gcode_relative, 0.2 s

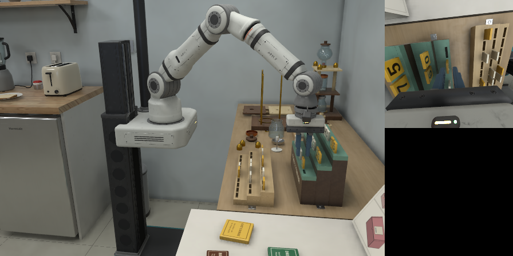R 602 -323 151, 1 0 -100, -100 0 -1, 18. Base. Camera 445 -1396 577, -18 93 -31, 98 18 -3

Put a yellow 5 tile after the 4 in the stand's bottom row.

G91 G1 X-29.9 Y9.6 Z15.5
